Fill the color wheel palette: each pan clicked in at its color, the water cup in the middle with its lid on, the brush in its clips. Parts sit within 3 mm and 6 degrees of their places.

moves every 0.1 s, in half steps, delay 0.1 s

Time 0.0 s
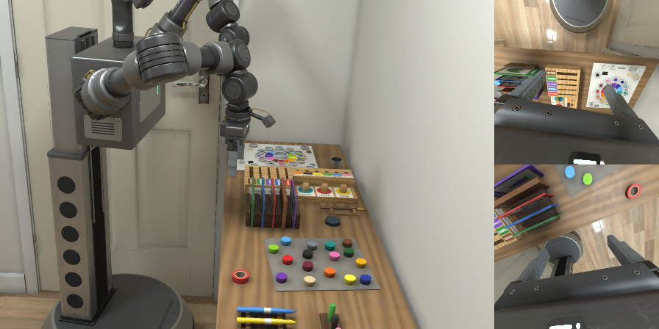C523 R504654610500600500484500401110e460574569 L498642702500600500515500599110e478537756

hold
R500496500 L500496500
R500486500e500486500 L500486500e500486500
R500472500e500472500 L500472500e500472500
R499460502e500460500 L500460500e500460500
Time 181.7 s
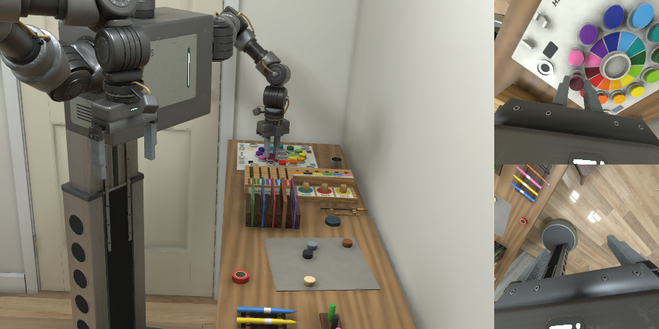C523 R453608497500600500441500420110e395531478 L535697738500600500586500551025e493586757

L502516501
L501520498
L500518500
L500518500
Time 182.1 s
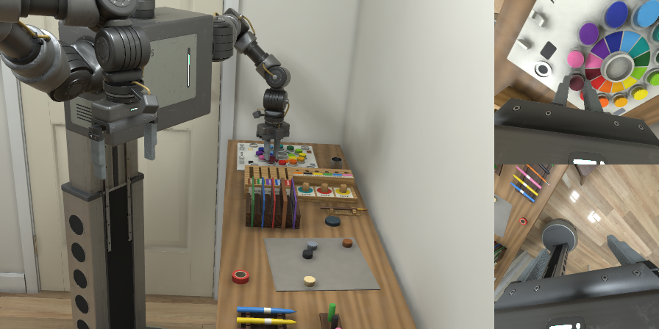C523 R453608497500600500441500420110e395531478 L535700738500600500586500551025e494588757

L500518500
L501518498
L500522500
L500522500
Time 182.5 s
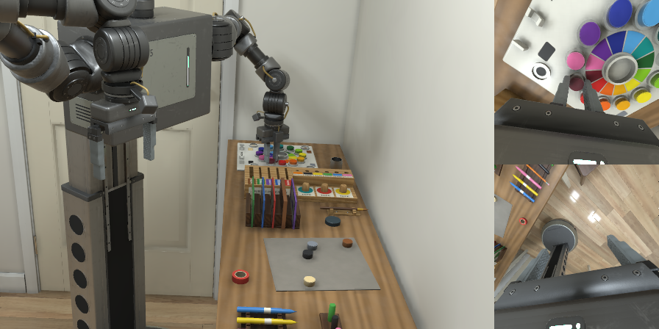C523 R453608496500600500441500420110e395531478 L535702738501600501586499551025e495589756

hold
L500512500
L500504500
L500502500
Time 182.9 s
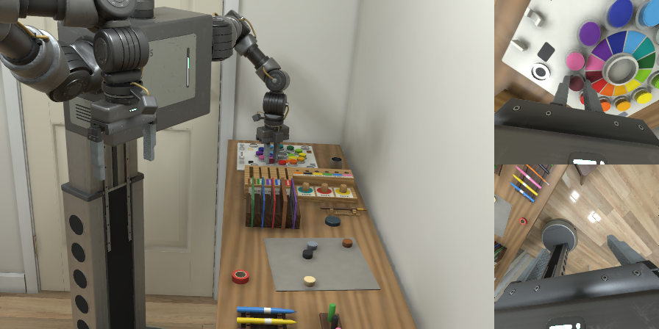C523 R453608497500600500441500420110e395531478 L535702738500600500586500551025e495589756

hold
hold
L501498498e496506500
hold
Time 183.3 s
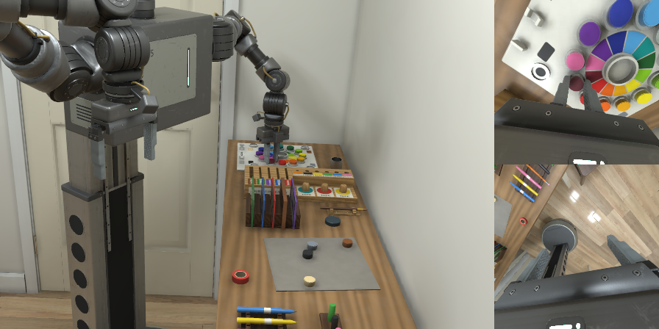C523 R453608497500600500441500420110e395531478 L535702739500600500586500551025e495589756

L501496498
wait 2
L503500499
L503502499500500500514
hold
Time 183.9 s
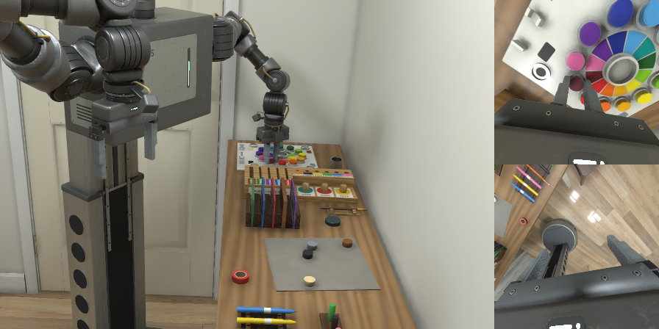C523 R453608497500600500441500420110e395531478 L535702738500600500586500551025e494590756

hold
hold
L497498501
L497486501
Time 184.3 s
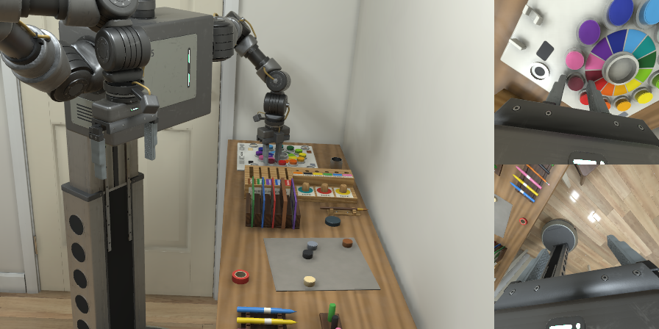C523 R453608497500600500441500420110e394531478 L535703738500600500586500551039e495590756

L500470500
L502444497500502500500
L507422488500508500500
L522416469500512500500e506458501
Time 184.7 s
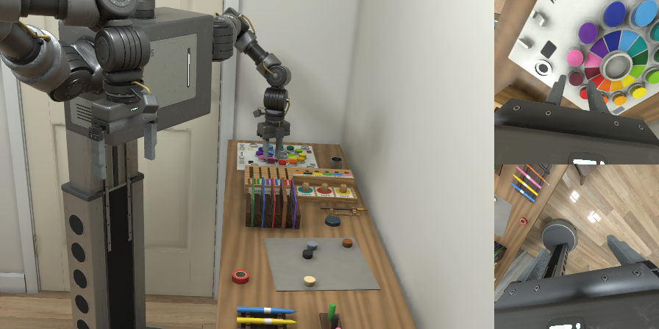C523 R453608497500600500441500420110e395531478 L535696738500600500587500550039e493586757

Re499498502 L538424446500516500500e532470498
L553440429500518500500e559484492
L561456418500518500500e578494487
L565472414500518500500e594504481
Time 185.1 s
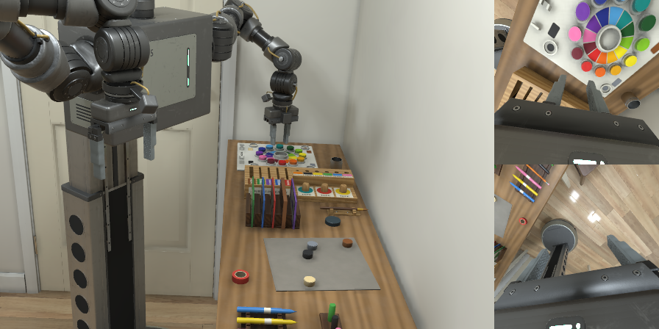C523 R453608497500600500441500420110e394531478 L542680728500600500591500541039e499579756

L565484411500518500500e608508470
L563492407499518502500e611512465
L558496407499518502500e609514457
L554498402500518500500e607514449
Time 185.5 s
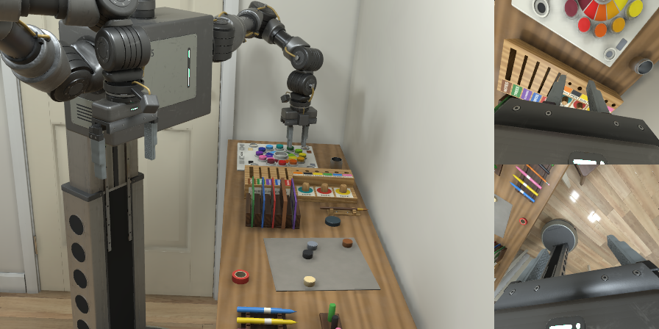C523 R453608497500600500441500420110e394530478 L555676710500600500596500529039e520580751

L546500399500518500500
L540500398500518500500
L533500393500518500500
L527500392500518500500
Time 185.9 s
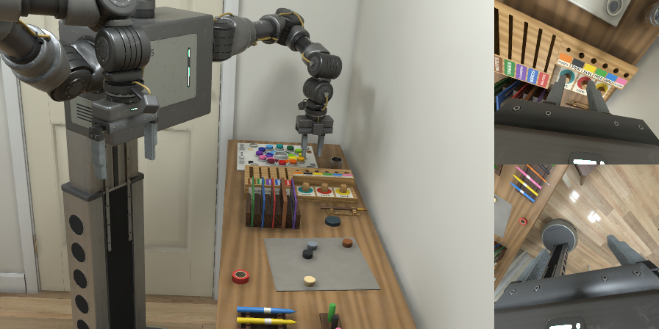C523 R453608497500600500441500420110e395530478 L566676686500600500599500514039e547583734

L521500391500518500500
L512500390498518499500
L505500390498516499500
L496498389500518500500e568502401
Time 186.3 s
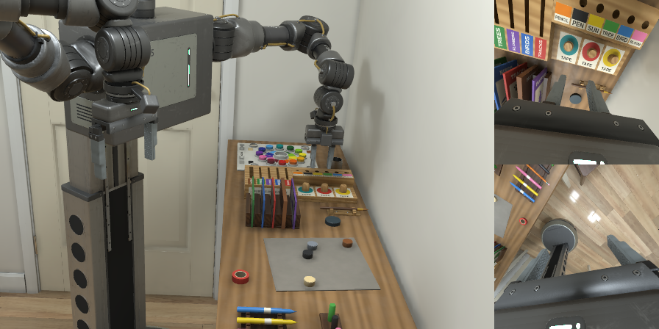C523 R453608497500600500441500420110e394530478 L569676666500600500600500503039e559585721

L489500389500518500500e565492392
L483498391500518500500e556490387
L478498392500518500500e550480382
L471500395500518500500e541480382
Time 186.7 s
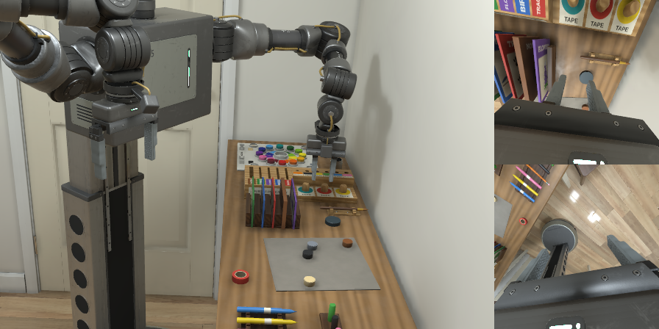C523 R453608497500600500441500420110e394530478 L567676643500600500599500490039e573585698

L466500396500518500500
L467500395500516500500
L474500394500516500500
L483504391499518502500
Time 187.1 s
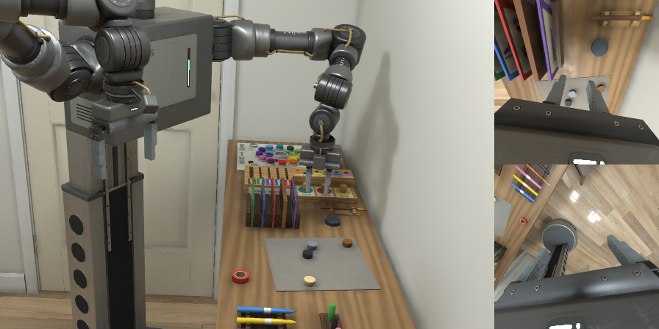C523 R453608497500600500441500420110e395530478 L560676621500600501597500477039e579583672

L494514395497518501500
L500544417498518499500e493524416
L500570446500516500500
L500576477500512500500
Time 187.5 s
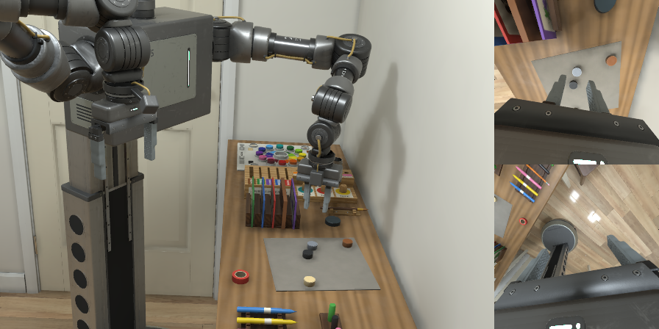C523 R453608497500600500441500420110e394531478 L558680600500600500594500465039e579586651

L501566494498508499500
L501548503
L501530503
L500514500
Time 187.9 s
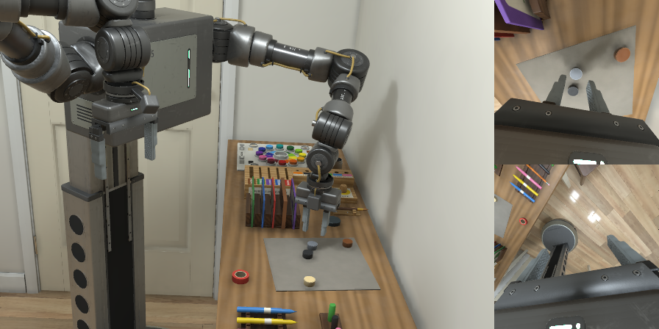C523 R453608497500600500441500420110e394531478 L558695597500600500591500459039e577596646

L500508500
hold
hold
hold
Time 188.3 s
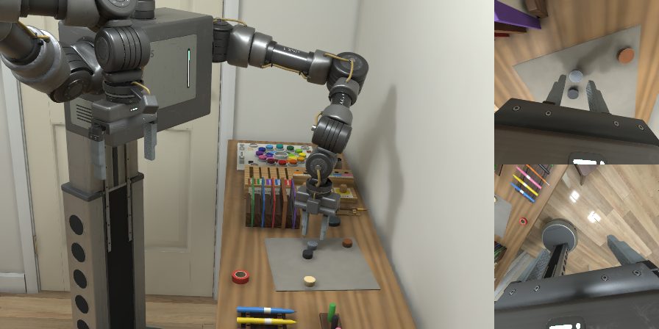C523 R453608497500600500441500420110e394531478 L558696596500600500591500459039e577597646

hold
L499512502
L497524501
L497530501
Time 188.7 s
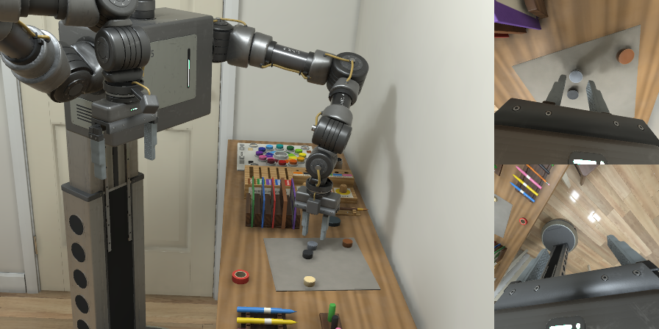C523 R453608497500600500441500420110e394531478 L558698597500600500591500459039e576599646

L500528500
L501522503
L500512500
L500504500
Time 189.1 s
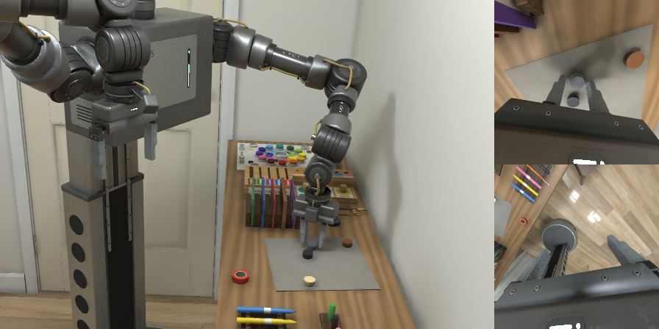C523 R453608497500600500441500420110e394531478 L558703597500600500591500459039e576601645

hold
L500500500500500500460
hold
hold
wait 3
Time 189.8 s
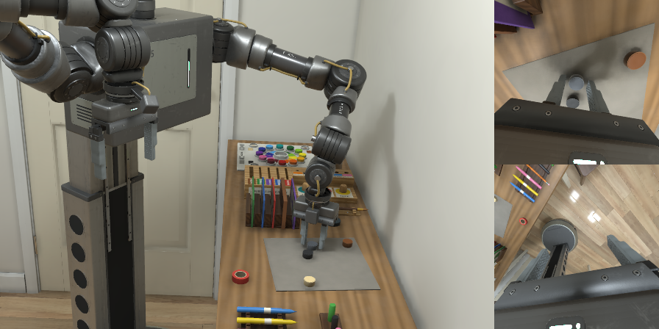C523 R453608497500600500441500420110e394531478 L558703597500600500591500459039e576602645

hold
hold
hold
hold
L500486500
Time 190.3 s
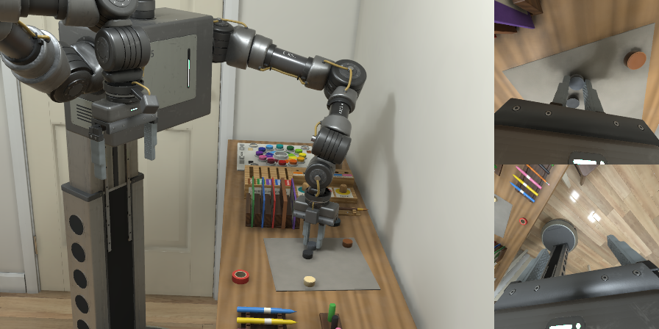C523 R453608497500600500441500420110e394531478 L558703597500600500591500459026e576602645

L500468500
L500440500
L501418503e510442506
L501402510e512424515
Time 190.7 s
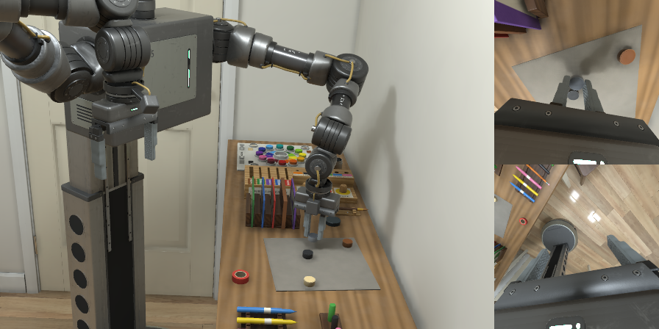C523 R453608497500600500441500420110e394531478 L558695597500600500591500459026e577598646

L501398522
L503418552
L507444580e509448581
L512474602e502460595
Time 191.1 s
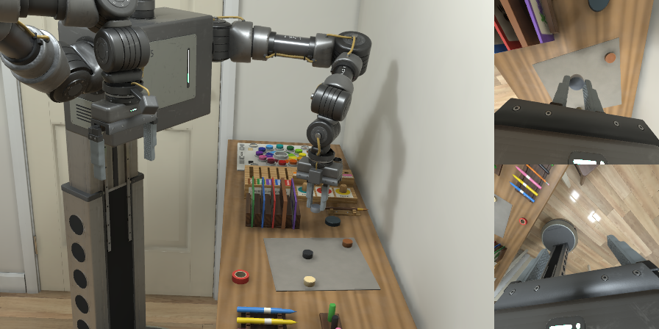C523 R453608496500600500441500420110e394531478 L558676604501600500591499459026e579583653

L517492609e496478608
L522500608e490494619
L528500607e481500618
L531500606e473498622
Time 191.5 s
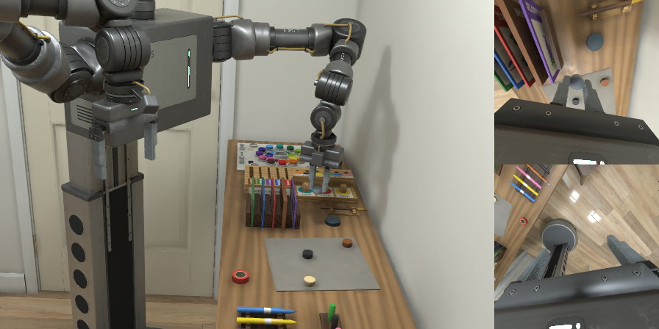C523 R453608497500600500441500420110e394531478 L563674626500600500591500459026e579578675

L528502610e464502614
L524500609
L517500609
L510500612
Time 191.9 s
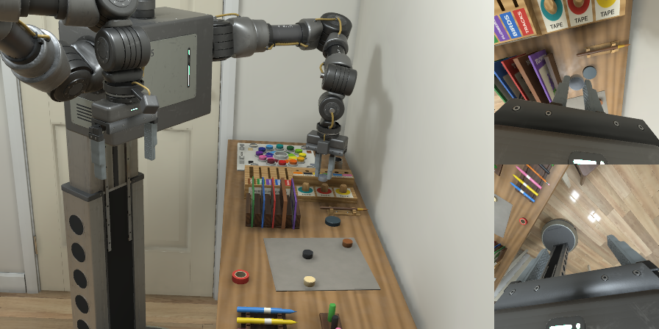C523 R453608497500600500441500420110e394530478 L569674649500600500591500459026e572578700

L504500611
L496500608
L491500610
L489500609500502500500
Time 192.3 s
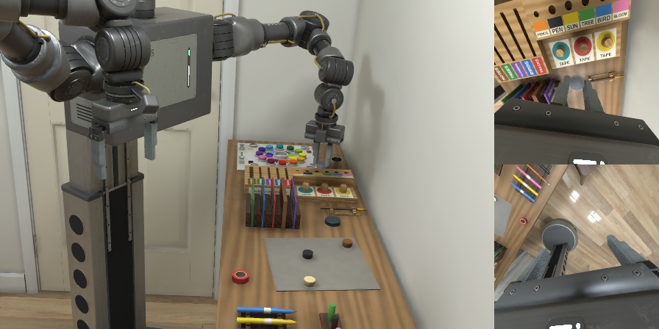C523 R453608497500600500441500420110e394530478 L569674672500600500591500459026e558581723

L488500610
L492500611
L498502609e419504555
L502506610e430486544
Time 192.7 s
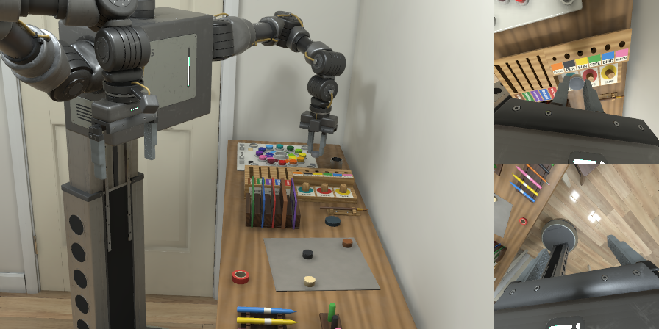C523 R453608497500600500441500420110e394530478 L568674695500600499591500458026e539584741

L505512609e439484533
L506522607e449494525
L507532603e461500518
L507550591e481502507
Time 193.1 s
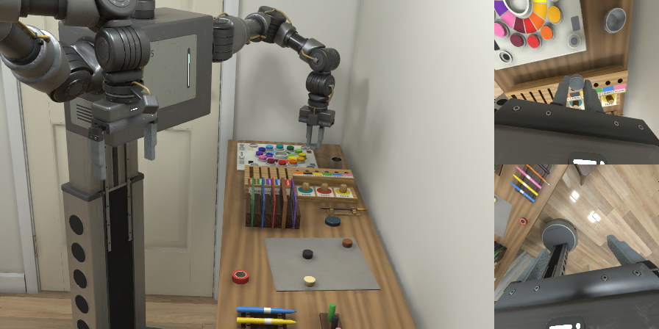C523 R453608497500600500441500420110e394531478 L569678718500600499591500458026e525582748

L507564572e506504499
L504568543e517506492
L502562515e526510488
L502544501
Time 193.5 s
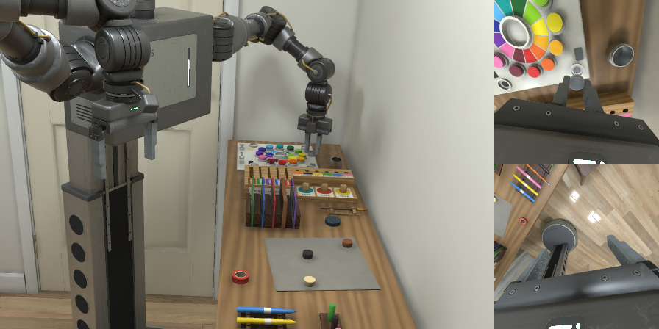C523 R453608497500600500441500420110e394531478 L570691731500600499591500458026e524583749

L498528499
L498514499
L498508499
L501504498
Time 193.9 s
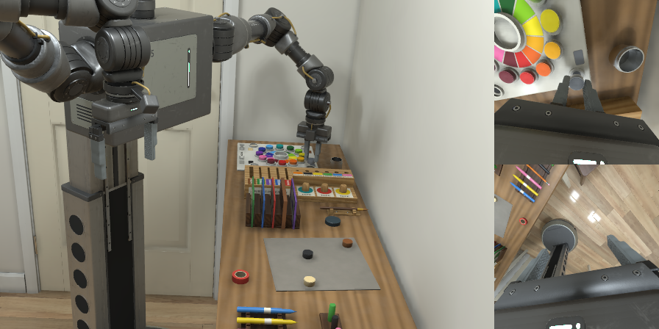C523 R453608497500600500441500420110e394531478 L570696731500600500591500458026e528584747

hold
hold
hold
L499506502
L499514502
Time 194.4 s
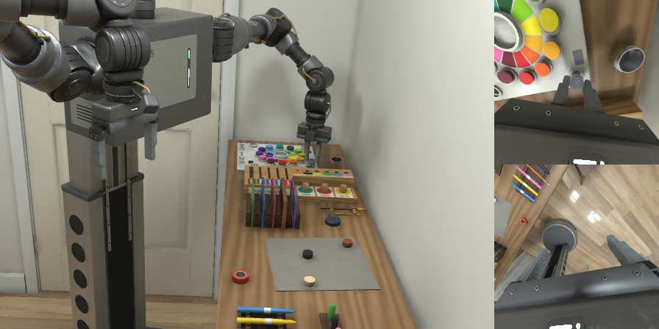C523 R453608497500600500441500420110e394531478 L570697730500600500591500458026e529584747

L500520500
L500520500e521494489
L501518498
L500518500
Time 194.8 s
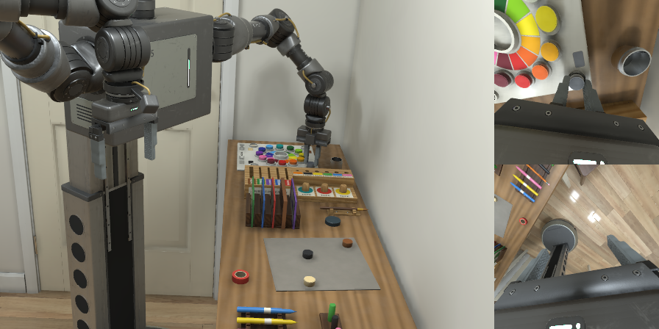C523 R453608497500600500441500420110e394530478 L570700731500600500591500458026e532584745

L500518500
L498524499
L498526499
Le520500491
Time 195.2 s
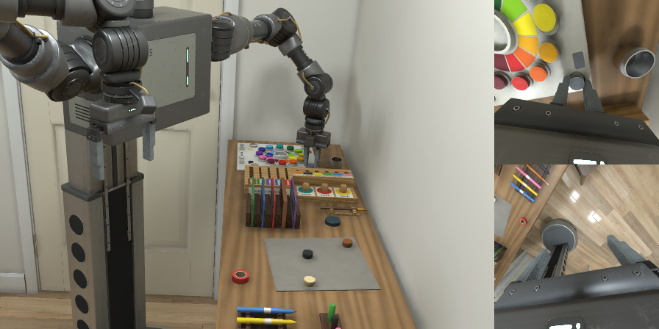C523 R452608496500600500441500420110e395530478 L570702731501600500591499458026e534584744

L498512499
L498504499
L498500499
hold
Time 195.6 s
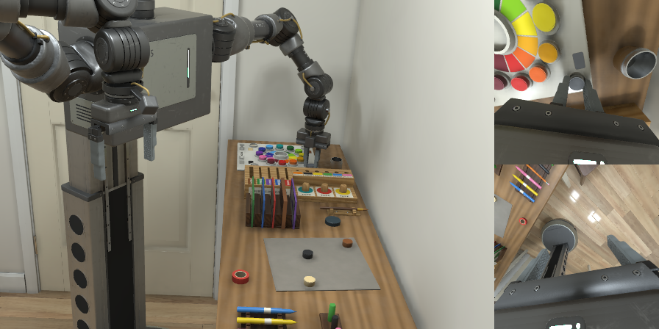C523 R453608497500600500441500420110e394531478 L570702731500600500591500458026e534583743

hold
hold
L498498499
L498496499
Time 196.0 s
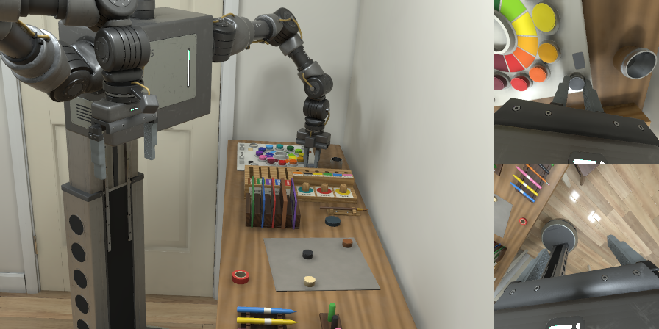C523 R453608497500600500441500420110e394530478 L570702731500600500591500458026e534583743

hold
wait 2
L498498499
L498500499502500501514
L498502499
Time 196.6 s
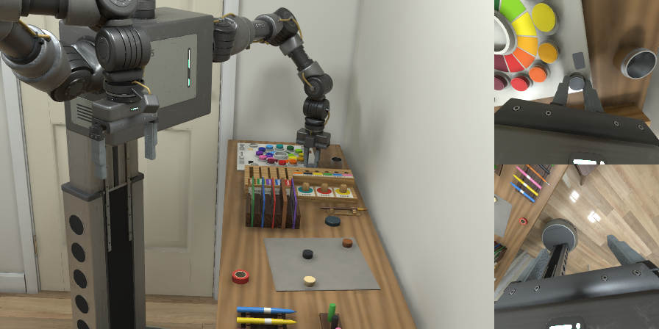C523 R453608497500600500441500420110e394530478 L570702731501600500591499458026e534583744

hold
hold
L502498501
L502486501
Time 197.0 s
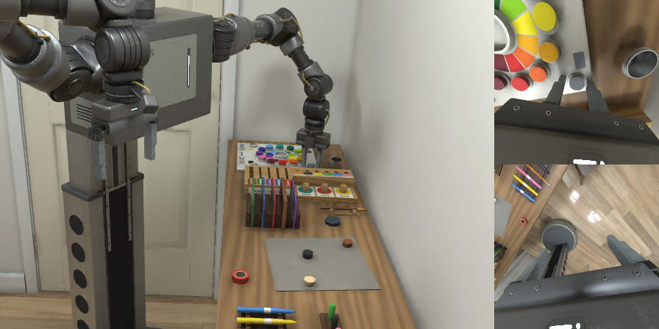C523 R453608497500600500441500420110e394530478 L570702731500600500591500458040e535583743

L500470500
L499444494
L500426481
L505436451
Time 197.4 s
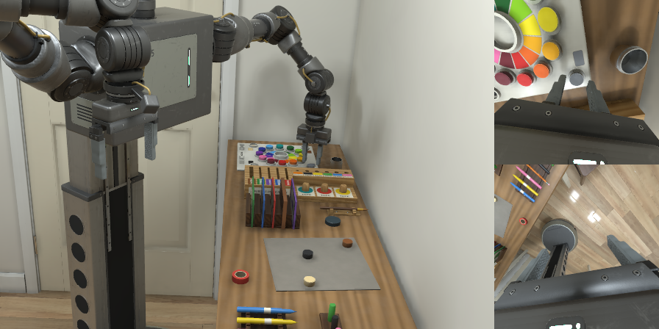C523 R453608497500600500441500420110e394530478 L570696730500600500591500458040e531581746

L510460416
L513482395499500502500
L514496391
L512500390
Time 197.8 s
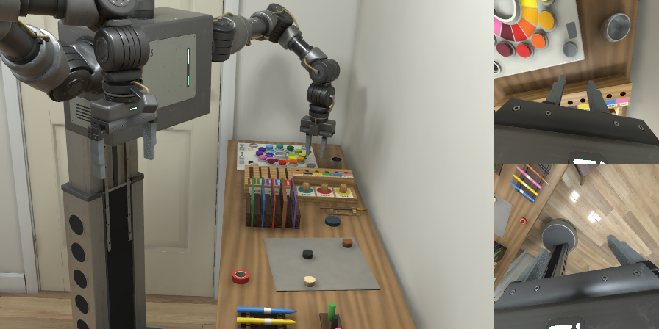C523 R453608497500600500441500420110e394530478 L571686715500600500591500458040e532581745

L512500390
L511500391
L511500391
L511500391
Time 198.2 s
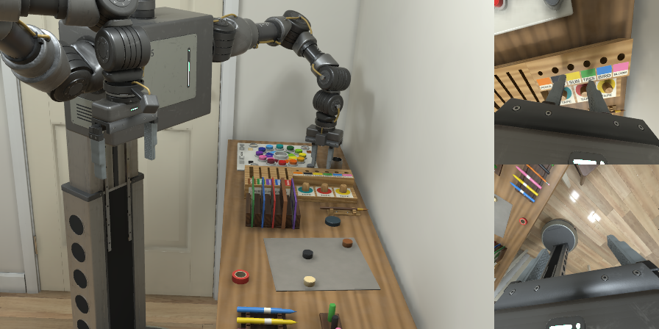C523 R453608497500600500441500420110e394530478 L574686692500600500591500458040e546584735

L512500390
L512500390
L512500390e565512414
L511500391e561506409
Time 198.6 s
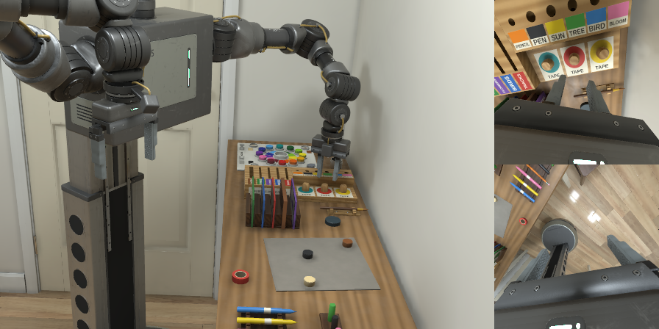C523 R453608497500600500441500420110e394530478 L576687670500600500591500458040e560588720

L511498391e556510403
L511500391e547516405
L513500392e541512403
L514500391500502500500e537506398
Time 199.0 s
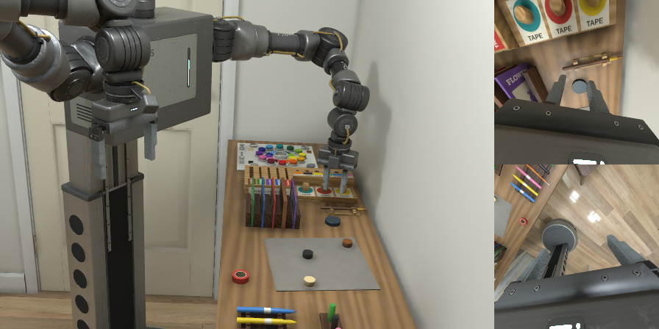C523 R453608497500600500441500420110e395530478 L578686647500600500591500458040e571591700

L513500392
L510500389
L510500393
L512504394
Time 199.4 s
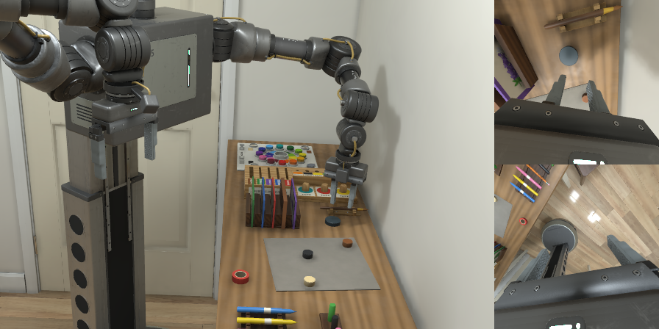C523 R453608497500600500441500420110e394530478 L580687624500600500591501458040e578592678

L511512403
L507530432
L504542463
L503538488
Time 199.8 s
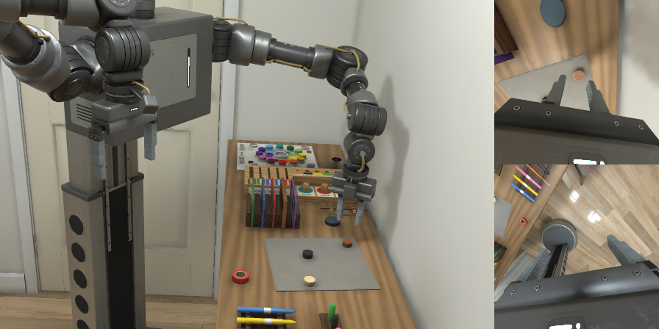C523 R453608497500600500441500420110e394530478 L582690604499600501591501458040e578596659

L501526498
L499514502
L499508502
hold
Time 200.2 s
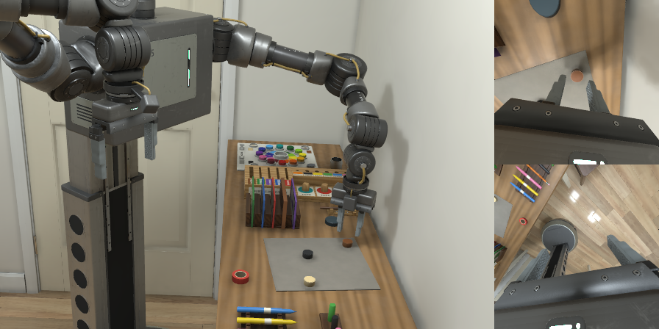C523 R453608497500600500441500420110e394530478 L582696602500600500591500458040e577600656

hold
hold
hold
L500512500
L502524501
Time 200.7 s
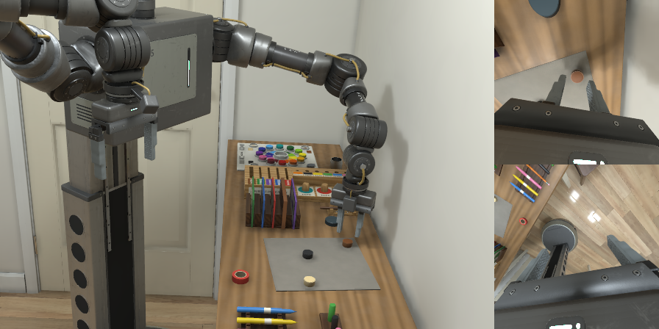C523 R453608497500600500441500420110e394530478 L583696603500600500591500458040e577600656

L502532501
L502528501
L500520500
L500512500
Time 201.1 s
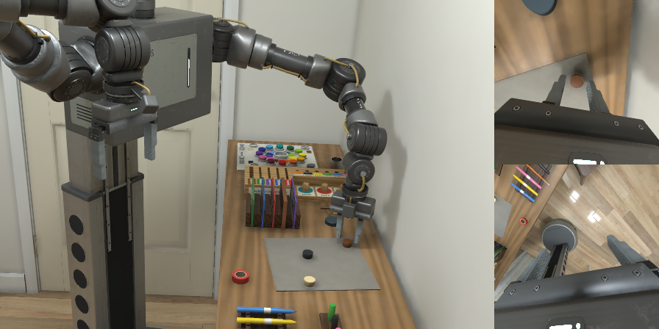C523 R453608497500600500441500420110e394530478 L583702603500600500591500458040e577603655

hold
hold
hold
L500500500500500500460
hold
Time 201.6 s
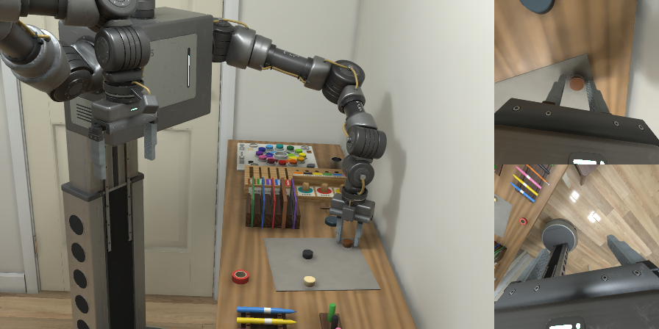C523 R453608497500600500441500420110e394530478 L583703603500600500591500458040e576604655

hold
hold
hold
hold
hold
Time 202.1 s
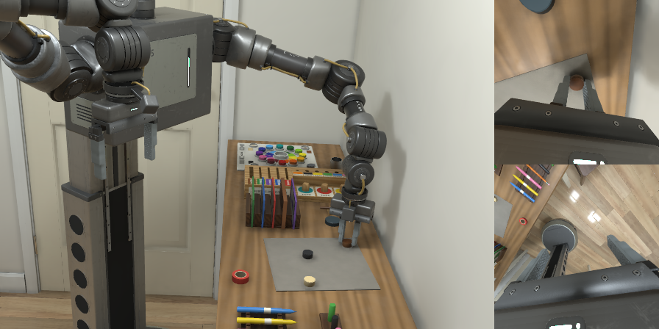C523 R453608497500600500441500420110e394530478 L583703603500600500591500458025e576604655

hold
L500486500
L499468502e507474504
L500440507500496500500
L499424521500492500500
L495430553500486500500
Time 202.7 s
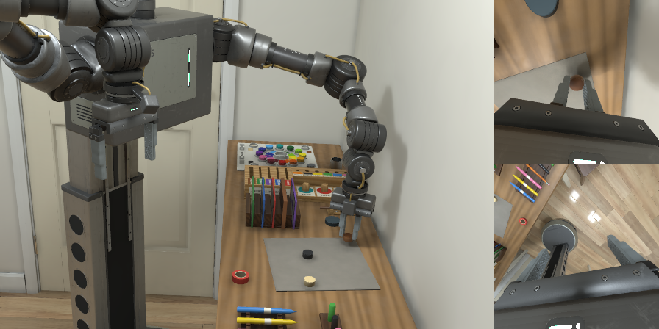C523 R453608497500600500441500420110e394530478 L583697603500600500591500458025e578600657

L491450586500484500500
L490472607500482500500
L491486612499482502500
L490492614501482503500
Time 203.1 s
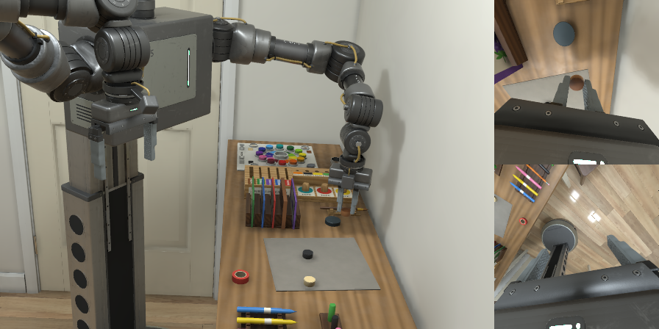C523 R453608497500600500441500420110e394530478 L581685622501600500595499470025e577593680

L490494611502482501500
L491498610500482500500e468482598
L489500613500482500500e459482604
L490498611500482500500
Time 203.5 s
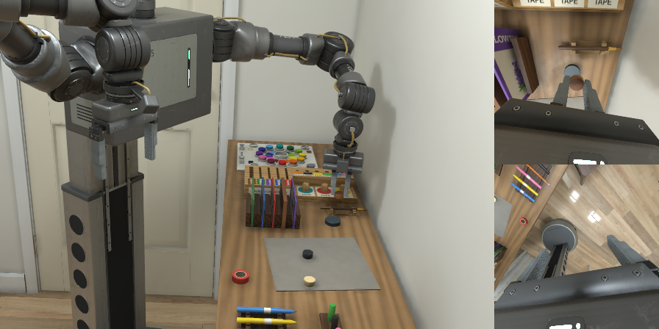C523 R453608497500600500441500420110e394530478 L580685642500600500598500482025e573591697

L489500613502482501500
L491500612502482501500
L491500610500482500500
L490500611500482500500
